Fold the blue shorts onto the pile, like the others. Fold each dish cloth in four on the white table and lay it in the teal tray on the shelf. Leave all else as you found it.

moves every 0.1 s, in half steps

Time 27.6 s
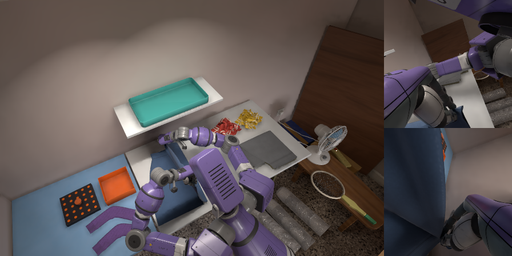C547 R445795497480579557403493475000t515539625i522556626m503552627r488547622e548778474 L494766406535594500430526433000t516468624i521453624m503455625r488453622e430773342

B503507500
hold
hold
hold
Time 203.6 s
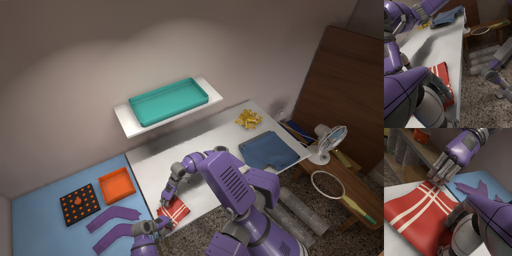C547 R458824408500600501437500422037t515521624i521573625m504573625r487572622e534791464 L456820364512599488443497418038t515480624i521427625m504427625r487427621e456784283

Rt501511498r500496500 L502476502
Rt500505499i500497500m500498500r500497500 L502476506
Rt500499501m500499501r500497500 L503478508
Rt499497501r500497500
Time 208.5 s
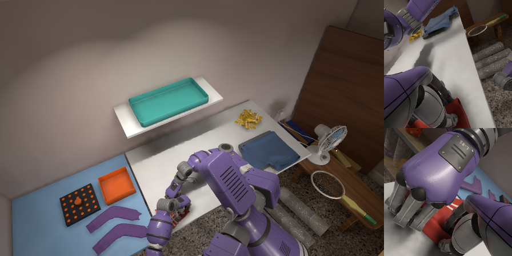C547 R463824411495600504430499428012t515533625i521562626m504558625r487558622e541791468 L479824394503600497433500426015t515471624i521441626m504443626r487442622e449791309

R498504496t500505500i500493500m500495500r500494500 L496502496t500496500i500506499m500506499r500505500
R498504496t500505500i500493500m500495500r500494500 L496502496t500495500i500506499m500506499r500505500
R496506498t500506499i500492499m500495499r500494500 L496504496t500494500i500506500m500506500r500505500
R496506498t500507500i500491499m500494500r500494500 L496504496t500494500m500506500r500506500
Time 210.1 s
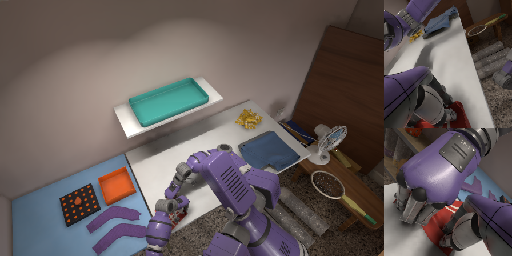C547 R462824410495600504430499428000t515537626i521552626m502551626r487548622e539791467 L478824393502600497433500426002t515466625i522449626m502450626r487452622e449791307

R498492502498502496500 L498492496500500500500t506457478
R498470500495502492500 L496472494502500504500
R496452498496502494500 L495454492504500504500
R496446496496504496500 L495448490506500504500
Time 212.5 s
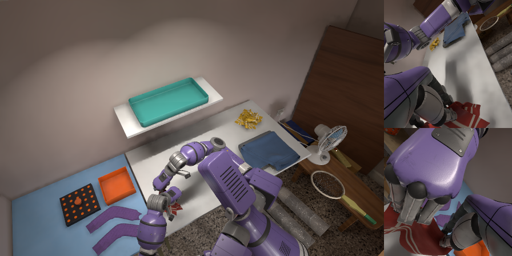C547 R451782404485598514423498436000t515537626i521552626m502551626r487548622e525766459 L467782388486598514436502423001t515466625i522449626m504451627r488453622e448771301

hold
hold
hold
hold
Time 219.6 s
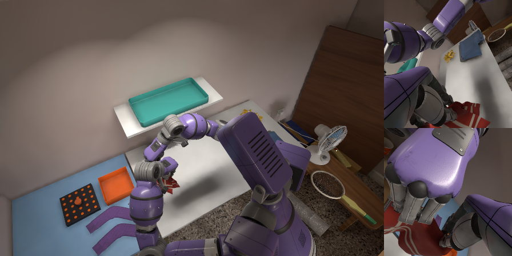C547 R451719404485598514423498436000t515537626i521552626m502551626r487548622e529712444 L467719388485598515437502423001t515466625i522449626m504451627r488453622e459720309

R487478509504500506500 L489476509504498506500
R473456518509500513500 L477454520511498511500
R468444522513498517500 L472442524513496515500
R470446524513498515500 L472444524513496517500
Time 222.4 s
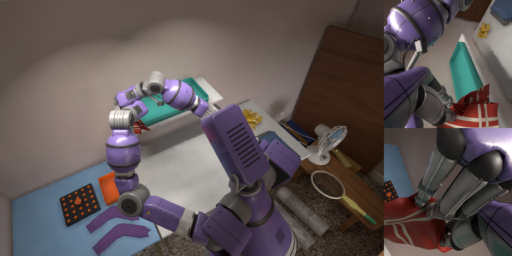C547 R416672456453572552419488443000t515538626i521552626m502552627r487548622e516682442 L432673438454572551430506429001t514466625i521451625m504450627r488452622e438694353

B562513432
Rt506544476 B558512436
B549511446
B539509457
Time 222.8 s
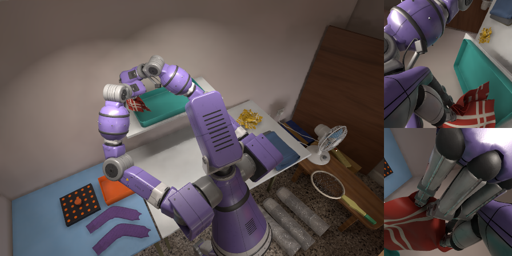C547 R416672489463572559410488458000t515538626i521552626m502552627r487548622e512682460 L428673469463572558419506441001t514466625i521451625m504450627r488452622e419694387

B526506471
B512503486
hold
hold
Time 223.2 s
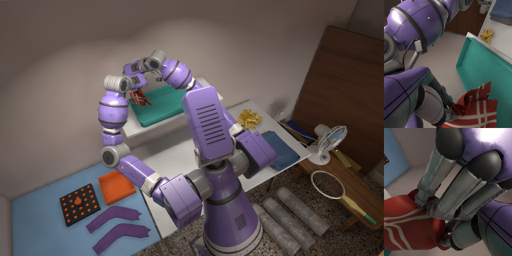C547 R418672503467572561407488464000t515538626i521552626m502552627r487548622e511682465 L428673483467572561415506447001t514466625i521451625m504450627r488452622e414694398

hold
hold
hold
hold
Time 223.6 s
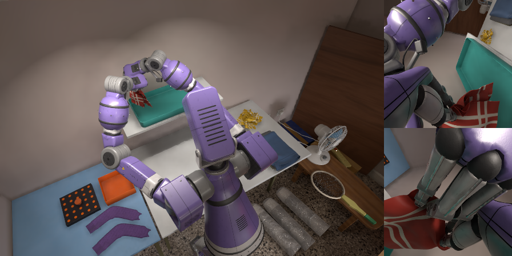C547 R418672502467572561407488464000t515538626i521552626m502552627r487548622e512682465 L429673482467572561415506447001t514466625i521451625m504450627r488452622e415694397

hold
hold
hold
hold
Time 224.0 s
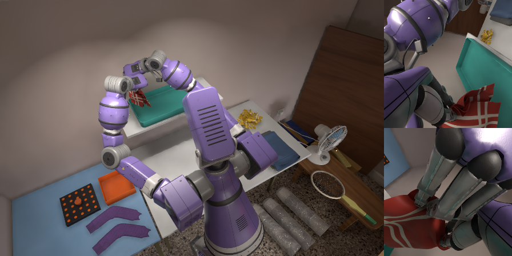C547 R418672502467571562407488464000t515538626i521552626m502552627r487548622e511682465 L429673482467572561415506447001t514466625i521451625m504450627r488452622e415694397

R500500500 L500500500500500500500
hold
hold
hold
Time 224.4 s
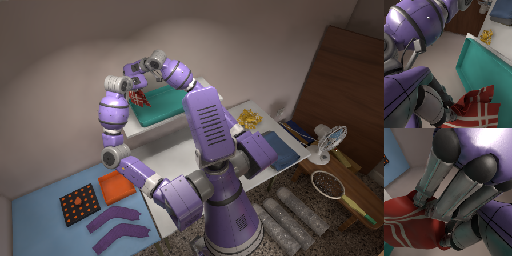C547 R418672502467571562407488464000t515538626i521552626m502552627r487548622e512682465 L429673482467572561415506448001t514466625i521451625m504450627r488452622e415694397

hold
hold
hold
hold
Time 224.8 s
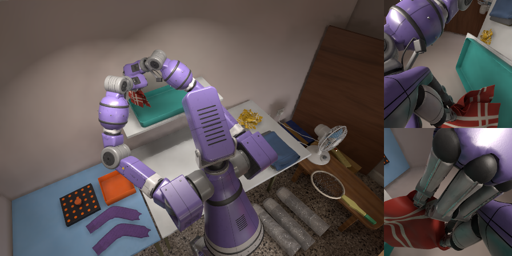C547 R418672502467571562407488464000t515538626i521552626m502552627r487548622e512682465 L429673482467572561415506447001t514466625i521451625m504450627r488452622e415694397

hold
hold
hold
hold
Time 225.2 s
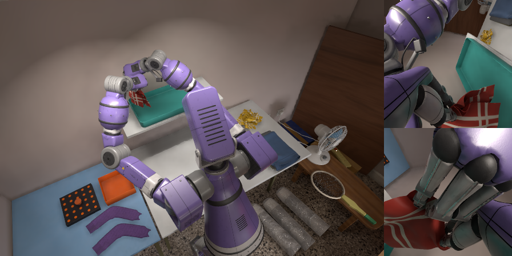C547 R418672502467571562407488464000t515538626i521552626m502552627r487548622e512682465 L429673482467572561415506447001t514466625i521451625m504450627r488452622e415694397

hold
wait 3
R507516516495496492500 L509510509494502498500
R514530527489494487500 L518522521488506497500
R518542529487494487500e502492498 L522532522484506495500
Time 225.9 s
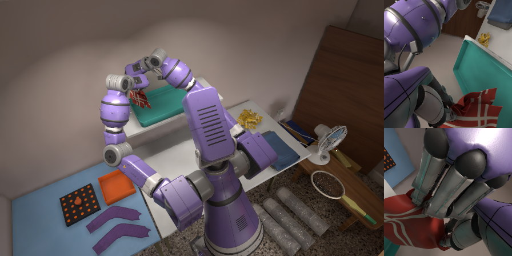C547 R420675505470576557408492462000t515538626i521552626m502552627r487548622e511681464 L431676484470576557414504449001t514466625i521451625m504450627r488452622e416694399

R518548521487496489500 L519538517486504495500
R515550515489500491500 L517544509488502495500
R513550511489500493500 L515546507490500495500
R517546513490500495500 L519540509492500495500
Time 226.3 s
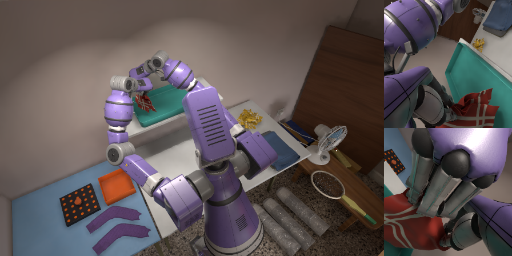C547 R423685507474582551408494462000t515538626i521552626m502552627r487548622e512683466 L434686486474582551413503450001t514466625i521451625m504450627r488453622e418697402

R525538516490500497500 L527534514492500497500
R538528521492500497500 L537524519492500497500
R544524525492500497500 L544520521494500496500
R544518523494500496500 L546516523496500496500
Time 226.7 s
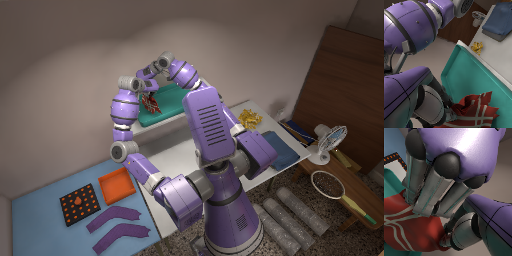C547 R431690512475585547408494462000t515538626i521552626m502552627r487548622e517688472 L442691490476585547413503450001t514466625i521451625m504450627r488453622e421699406

R544518523494500496500 L546514523496500498500
R546514525 L546512523496500498500
R546514525496500498500 L546510523496500498500
R546510525496500498500 L546508523
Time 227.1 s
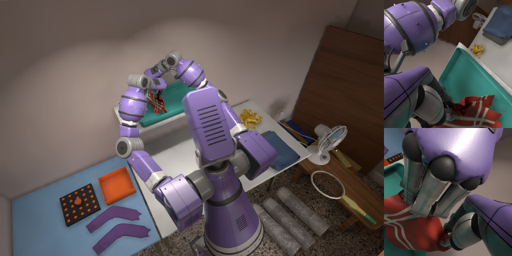C547 R439693516477586545408495462000t515538626i521552626m502552627r487548622e524692477 L450693495477587544413503450001t514466625i521451625m504450627r488453622e425699411

R542508521496500498500 L544504521498500498500
R527506514498500498500 L529502514
hold
hold
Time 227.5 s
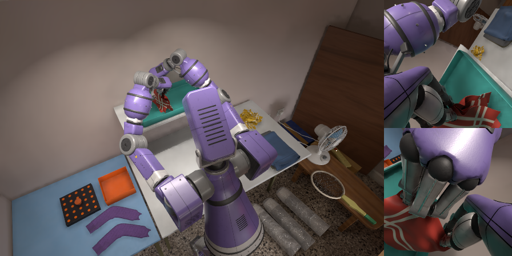C547 R445694519477587543408495462000t515538626i521552626m502552627r487548622e528693479 L456694498478588543413503450001t514466625i521451625m504450627r488453622e429698414

hold
hold
hold
hold
hold
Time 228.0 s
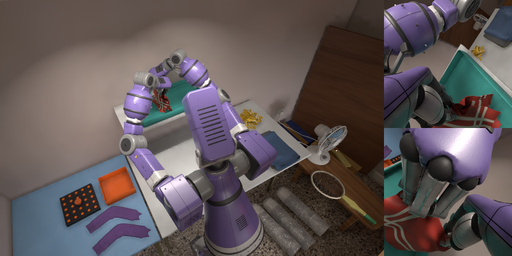C547 R445694519478587543407495462000t515538626i521552626m502552627r487548622e528693478 L456694498478588543413503450001t514466625i521451625m504450627r488453622e429698414

hold
R517504509498498498500 L517500509498500500500
R531506518 L531504518
R540508523498496496500 L540506521496502500500
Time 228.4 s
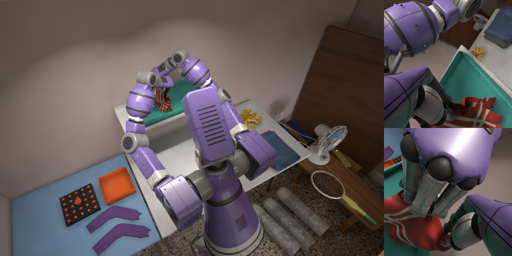C547 R449694521478588543408496462000t515538626i521552626m502552627r487548622e529693479 L460695500478588542413502450001t514466625i521451625m504450627r488453622e431697415

R538510521496496496500 L540508521496502498500
R536510519496496496500 L537508519496502498500
R535514517496498496500 L536512519496500498500
R537516519494500496500 L537514519496500498500
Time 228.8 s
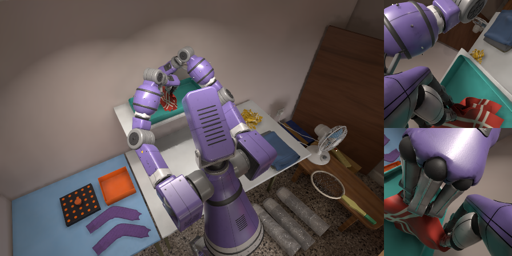C547 R456697525479590540409497460000t515538626i521552626m502552627r487548622e533694481 L467697504480590539413502451001t514466625i521451625m504450627r488453621e437696419

R536516519494500496500 L537514519496500498500e525492512
R536518519494500496500 L537516519494500496500e523486508
R533518518494500496500 L535518517494500496500e523484510
R533522518494500496500 L531522518494500496500e521488509
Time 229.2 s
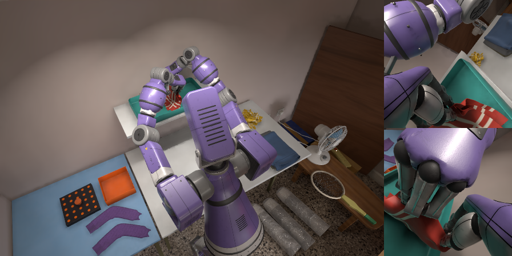C547 R464700529482592535409497460000t515538626i521552626m502552627r487548622e536696482 L475701508482592535413501451001t514466625i521451625m504450627r488454621e443694422

R531520518494500496500 L531520516496500496500e519486509
R529526516494500496500 L529524516496500496500e519490509
R527526516496500496500 L529526516496500498500e521492509
R527530516496500496500 L527530516496500498500e519496507
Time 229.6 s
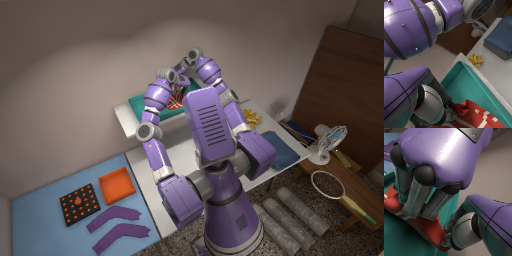C547 R470706532484593532408498460000t515538626i521552626m502552627r487548622e539697483 L481706511483593532413501451001t514466625i521451625m504450627r488454621e447692423

R527530516494500498500 L527530514496500496500e519494509
R527530514494500498500 L527530514494500496500e523496508
R525530514494500496500 L527530514494500496500e527496510
R525534514494500494500 L525532514494500496500e527498510
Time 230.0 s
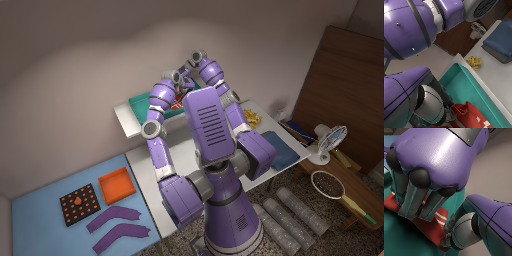C547 R476712535486595527408498460000t515538626i521552626m502552627r487548622e542700484 L487712514486595527413501451001t514466625i521451625m504450627r488454621e452691425

R525528514494500496500 L523528514494500496500e531496508
R525536514492500495500 L523534512492500497500e535502512
R525530514494500496500 L525532514494500496500e537502511
R523532512494500496500 L523534512494500496500e539504513
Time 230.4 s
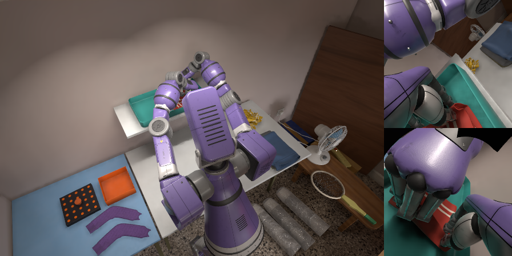C547 R481719538488597523408498460000t515538626i521552626m502552627r487548622e543702485 L492719517488597522413501451001t514466625i521451625m504451627r488454621e459691427

R519532511494500496500 L519530511494500496500e539506509
R511522507 L513522507
hold
hold
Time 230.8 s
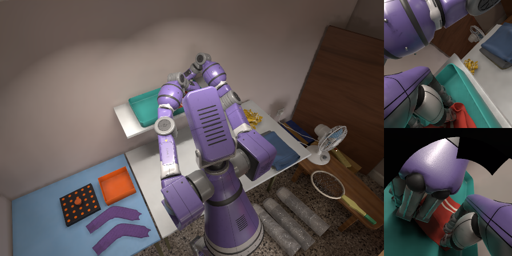C547 R483722539489597520408498460000t515538626i521552626m502552627r487548622e543702484 L494722518490597520413501451001t514466625i521451625m504450627r488454621e465691429

hold
R502502502t506543477 L500502502t506458479r500503498
Rt504532485i498483492m503492494r500505500 L502500502t504468486i498514493m501507494r500498499
R504502504t501508495i499501498m502505498r499515501 L502500502t502490495i499497499m500491499r499486502
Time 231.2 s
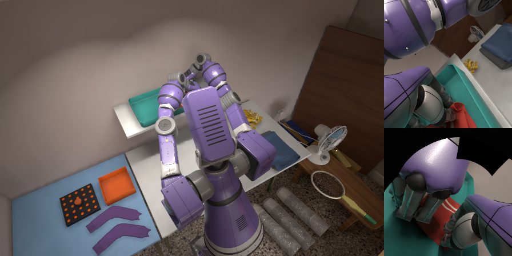C547 R483723539490597520408499460000t515538625i522553626m503553627r487550622e543702485 L494722518490597520413501451001t515465625i522449626m504449627r488452621e465691429

Rt500490499i499514500m501515500r499517500 L502500502t501505499i499485500m500485499r499482501
R502500502t500486499i499517500m501514499r501512500 L502500504t500509499i499486499m500486499r500485500
R502500502t500484500i499515499m500512499r501509499 Lt500513501i500485499m500489499r501490499
Rt500492500i500506499m500504499 L504498502t500507501i500493500m500495499
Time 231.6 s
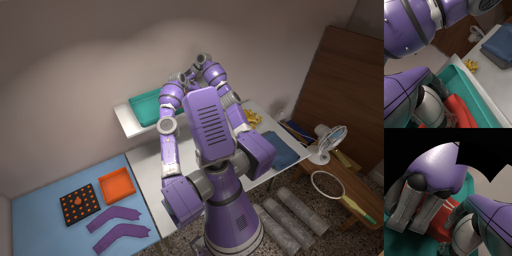C547 R484723540490597520408499460029t515525624i521569625m504568625r488566622e543702485 L495722519490597520413501451025t515473624i521433625m504433625r488434621e467691429

R502500502t500499500i500500499m500501500 Lt500502501i500498501m500499500r500498500
R502500502 L502500502t500499500
R504500502 L502500502
hold
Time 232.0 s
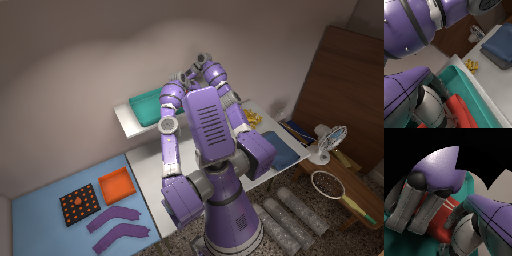C547 R485723540490597520408499460028t515526624i521568625m504568625r488568621e543702485 L496722519490597520413501451025t515473624i521433626m504433625r488433621e469691429

L502500502
R502500500
hold
hold
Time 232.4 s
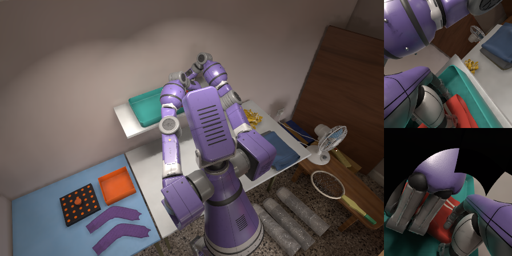C547 R485723540490597520408499460028t515526624i521568625m504568625r488568621e544702485 L496722519490597520413501451025t515473624i521433626m504433625r488433621e470691430

L500500500
R498496500 L500496500
R500474500500504502500 L502476498502496500500
R500448498502508504500 L502454496504494500500
R496436494508506505500 L495440492508494503500
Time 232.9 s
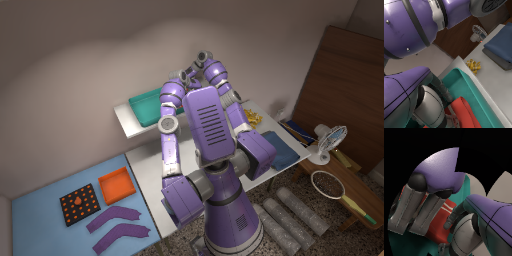C547 R485717540489597521407498463028t515526624i521568625m504568625r488568621e544699484 L496717519489597521414502449025t515473624i521433626m504433625r488433621e469689429

R489436491513502507500 L489438489512498505500
R481440489515500507500 L481440487515500507500
R475444488513500507500 L475444486515500507500e452464479
R471450482510500505500 L473450484512500505500e456462475
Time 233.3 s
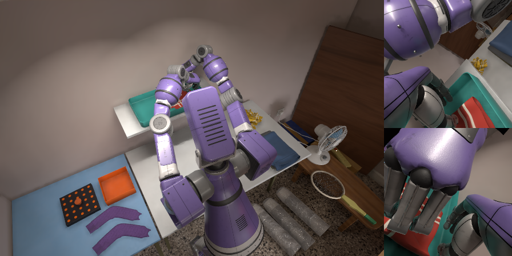C547 R482706539485594529407497463028t515526624i521568625m504568625r488568621e544696484 L493706517485594529415502448025t515473624i521433626m504433625r488433621e460682425

R466452480512500505500 L466452480510500505500e456462471
R460456477512500505500 L460458477510500505500
R454460475510500505500 L454460473510500505500
R450462472511500507500 L448462472510500505500
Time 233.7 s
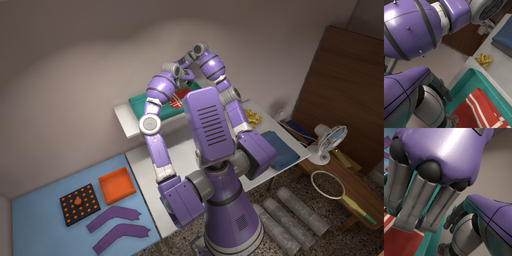C547 R473695534481591538407496463028t515526624i521568625m504568625r488568621e541693483 L484695512480590538415503448025t515473624i521433626m504433625r488433621e449676418

R448470472508500505500 L448470472508500503500
R467484482506500504500 L467484482504500502500
L487494493
hold
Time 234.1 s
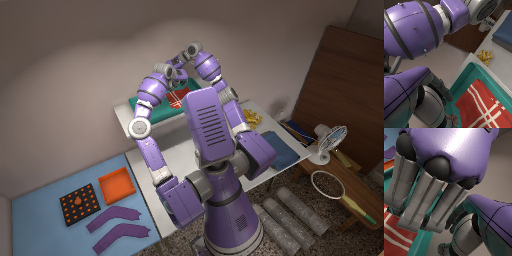C547 R465691530479588542407495463028t515526624i521568625m504568625r488568621e538693482 L477691508479588542415504448025t515473624i521433626m504433625r488433621e442674414

hold
hold
hold
R498502498 L498500500
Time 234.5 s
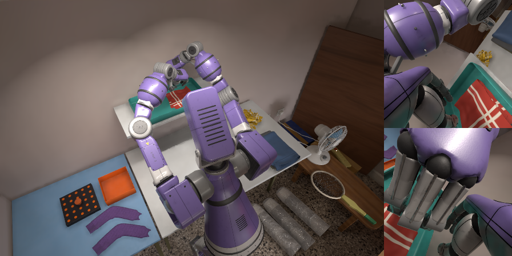C547 R466691530478588542407495463028t515526624i521568625m504568625r488568621e539693482 L477691508479588541415503448025t515473624i521433626m504433625r488433621e442674414

L498500500
hold
hold
hold
B499499498
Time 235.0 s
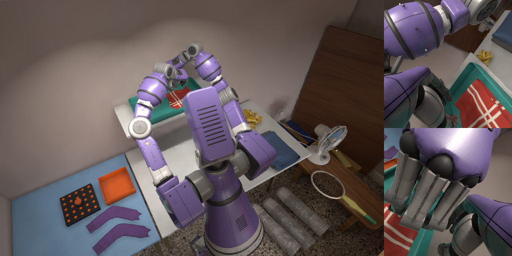C547 R466691530478588542407495463028t515526624i521568625m504568625r488568621e539693482 L477691508479589541414503448025t515473624i521433626m504433625r488433621e442674414

B497495493
B495490486
R504498500 B492484478
B489478471
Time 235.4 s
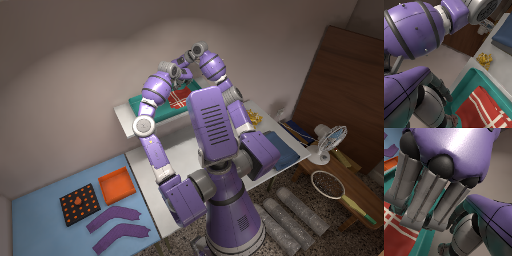C547 R475691532480588543406495466028t515526624i521568625m504568625r488568621e547693482 L485691510480589542413504451025t515473624i521433626m504433625r488433621e448674417

B487474464
B485471459
B483468454
B482466452
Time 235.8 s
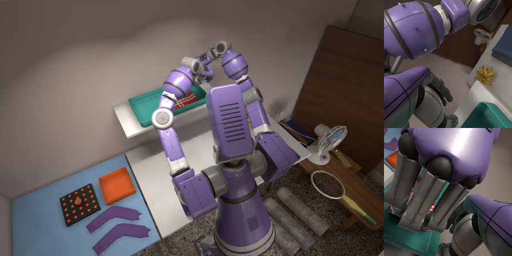C547 R508691538485588545403495477028t515526624i521568625m504568625r488568621e573693480 L515691515485589544408503462025t515473624i521433626m504433625r488433621e467674427

B481464450
B480463448
R502500500 B480463448
B481465451
